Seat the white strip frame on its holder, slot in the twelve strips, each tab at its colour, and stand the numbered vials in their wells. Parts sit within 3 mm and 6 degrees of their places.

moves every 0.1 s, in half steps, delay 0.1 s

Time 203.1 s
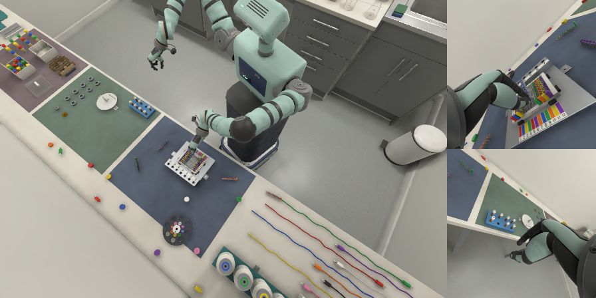C567 R409704452500600500407500463008t512524605i513553605m505536563e467628518 L454740345484596477547528584000t513467605i514455606m506463556e513658333

L504502505500508497500
L503508503497502503500
L500512503495500504500t500494498
L498512504495500504500
L501510502
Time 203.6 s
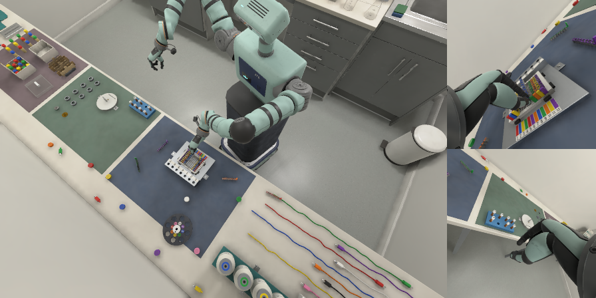C567 R409704452500600500407500463008t512524605i513553605m505536563e467628518 L454743346483596477551529581000t513467605i514455606m506463556e513660333

L507508499
L508504501502500499500
L505500503505500496500
L503496503511500494500
L500496500515500490500
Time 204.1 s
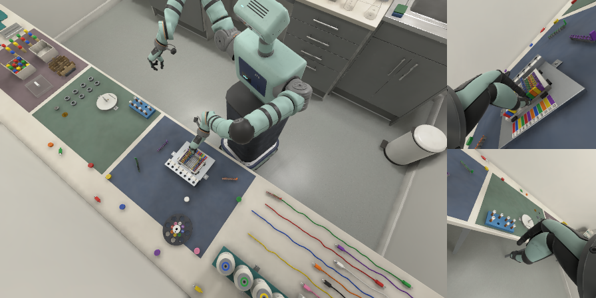C567 R409704451500600500407500463008t512524605i513553605m505536563e467628518 L454745347485596479552526581000t513467605i514455606m506463556e512661333

L499496496520500486500
L499494493521500485500
L498494491520500486500
L496496493517500489500
L499496496511500494500
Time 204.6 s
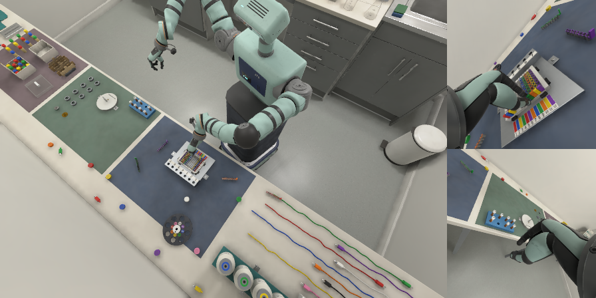C567 R409704451500600500407500463008t512524605i513553605m505536563e467628518 L454744346498600496553505584000t513467605i514455606m506463556e516661328

hold
hold
Lt501495498i500505498
Lt500498500i500502500
L504496499t500501500i500499500
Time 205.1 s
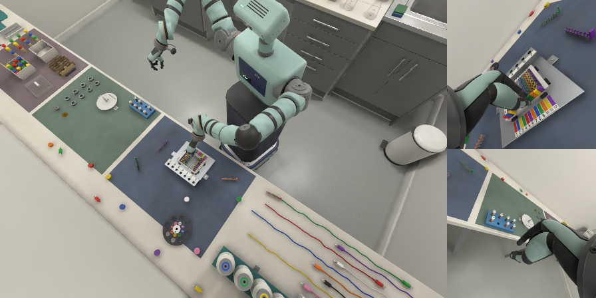C567 R409704452500600500407500463008t512524605i513553605m505536563e467628518 L453744346499600499554501584000t513467605i514454606m506463556e517661327

Lt500501500i500499500
L503496500t500502499i500499499
Lt500502500i500496500
Lt500505499i499492499m500500501
Lt500507499i498485499m500501503
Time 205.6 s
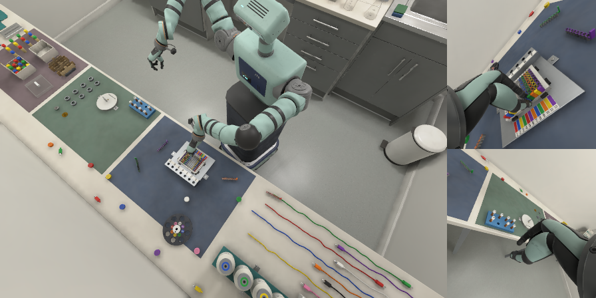C567 R409704452500600500407500463008t512524605i513553605m505536563e467628518 L454744346499600499554501584000t513471605i514455606m506463556e517661327

Lt500505499i499492498m500500504
Lt500502500i499497500m500500504
L503496500m500501503
L503484500502500499500i500502500m499500502
L504470499502502499500
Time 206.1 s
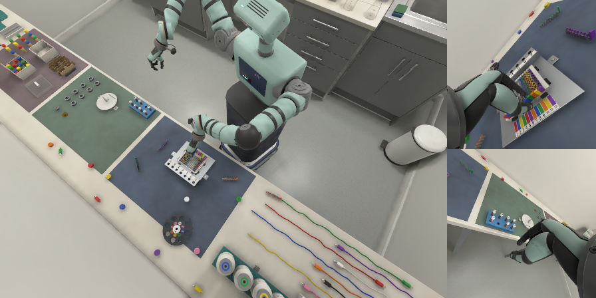C567 R409704451500600500407500463008t512524605i513553605m505536563e467628518 L454744346500600499554501584008t513476604i513446606m506464561e517661327

L515454493500512500500m500500501
L527444486500522500500m500500501
L548452470502530499500
L568468460500534500500
L575482456500534500500
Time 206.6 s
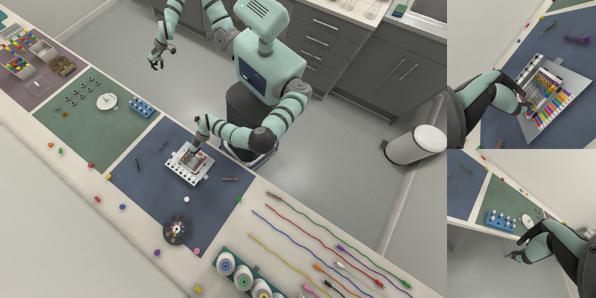C567 R409704452500600500407500463008t512524605i513553605m505536563e467628518 L461732341500600500568500573008t513475604i513447605m505464562e528654320

L577492455502534499500e601500450
L577496455502536499500e607502460
L577498455500536500500e612502469
L577498455500534500500
L577498455500534500500
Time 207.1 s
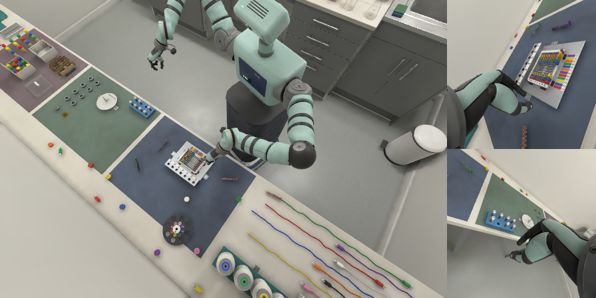C567 R409704451500600500407500463008t512524605i513553605m505536563e467628518 L482731328500600500589500546008t513475604i513447605m505463562e558653307

L577498455499536498500
L578500456500536497500
L575502456502534499500
L569508458500534500500
L554514468500528500500
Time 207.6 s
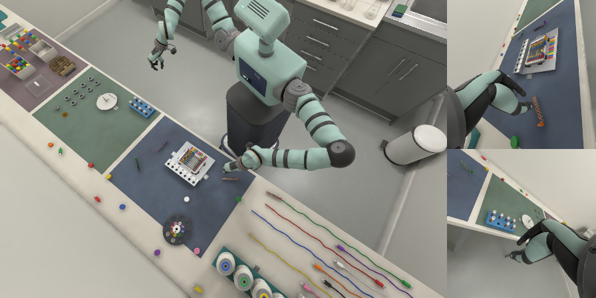C567 R409704451500600500407500463008t512524605i513553605m505536563e467628518 L503732316500600500599500514008t513475604i513447605m505463562e588653307

L535518479499520498500
L516514492499512498500
L504506499
hold
hold
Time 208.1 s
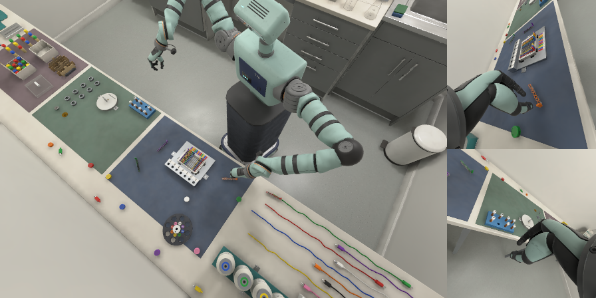C567 R409704451500600500407500463008t512524605i513553605m505536563e467628518 L509735311500600500600500501008t513475604i513447605m505463562e595654309

hold
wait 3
L500498503
hold
L503496503
hold
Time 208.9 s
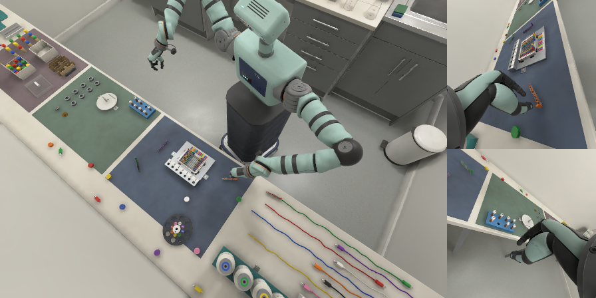C567 R409704451500600500407500463008t512524605i513553605m505536563e467628518 L509736312500600500600500501008t513475604i513447605m505463562e595654309

hold
hold
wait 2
L503506497500502500500
L505516496e489500496
L504534499e482508491
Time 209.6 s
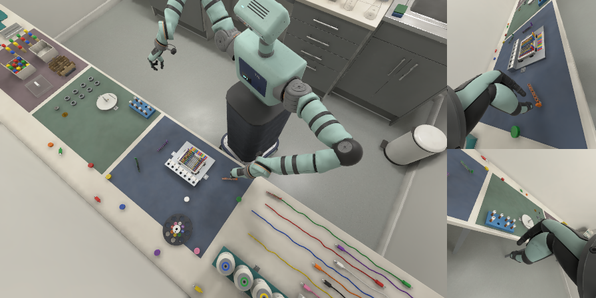C567 R409704451500600500407500463008t512524605i513553605m505536563e467628518 L509737311500600500600500500008t513475604i513447605m505463562e595654309

L503546500e477516488
L503542500
L501528502
L501512502
L503502500
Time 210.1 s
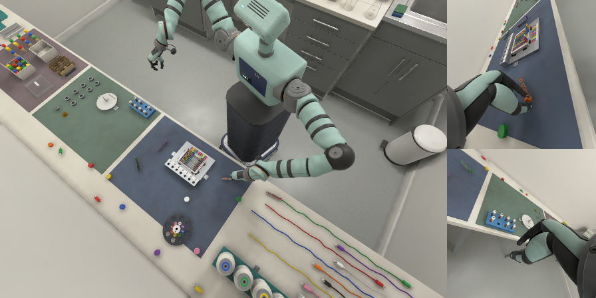C567 R409704451500600500407500463008t512524605i513553605m505536563e467628518 L509747311500600500600500500008t513475604i513447605m505463562e590658306

hold
L501498502
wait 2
Lt500497500i500502500
Lt500495500i500504500
Lt500495500
